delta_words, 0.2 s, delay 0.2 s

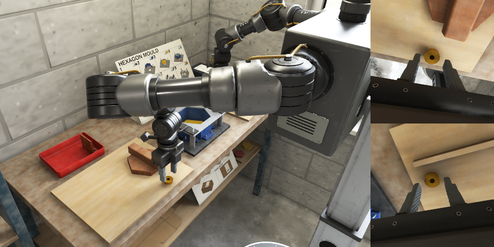R 177 730 1323, 0 100 0, 63 0 78, 46. L -48 731 757, 0 100 0, 62 0 79, 46. Camera 786, 1 57 82, 100 -1 0

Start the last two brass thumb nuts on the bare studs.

R down 24 away 1 tipaway 0 L down 23 tipaway 0
